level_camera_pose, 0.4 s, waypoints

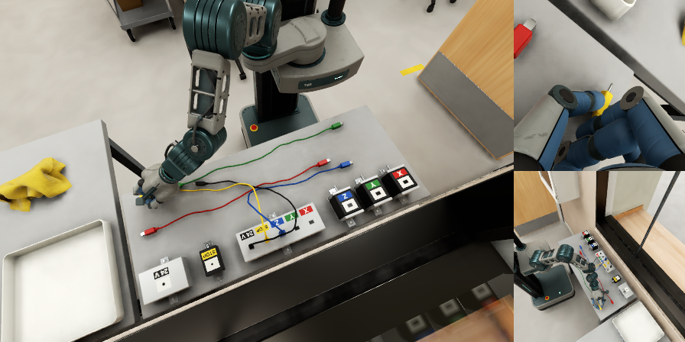R -363 687 204, -69 71 -17, -24 0 97, 7, tips 0 -5 156, -17 0 122, 0 21 159, 23 0 94. Base. Camera 717, -4 92 38, 100 4 0
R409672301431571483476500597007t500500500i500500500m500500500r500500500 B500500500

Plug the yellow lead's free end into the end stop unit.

R409665301432571483475499597000t500514491i492500486m500477488r501500504
